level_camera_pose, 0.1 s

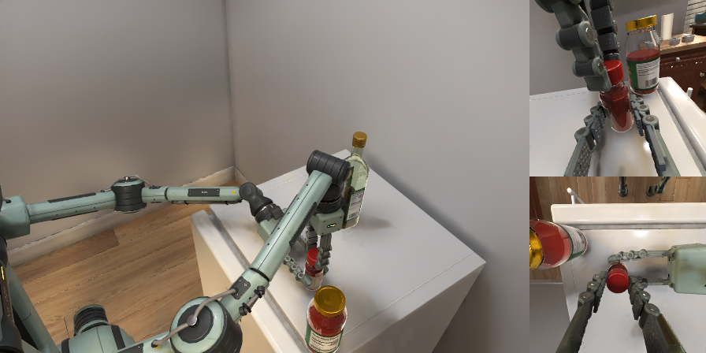R 113 707 545, 0 100 0, -32 0 95, 37. L 111 780 547, 59 30 -75, -79 -1 -62, 40. Camera 832, 0 66 75, 100 0 0
R528677386500600500468500595037 L528695387559530425421499438040

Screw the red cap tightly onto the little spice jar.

R528678386500600500468500595026 L528695387559530425421499438029
